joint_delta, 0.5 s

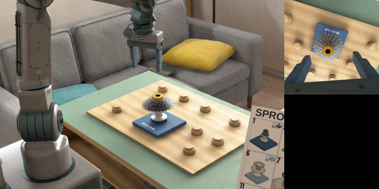R joints -50 6 -56 109 5 68 150, 460 -18 257, 1 0 -100, -37 93 0, 80. Torso joints 530. Base. Camera -430 -1121 850, 55 71 -44, 77 -64 -6

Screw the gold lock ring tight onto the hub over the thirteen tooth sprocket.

done
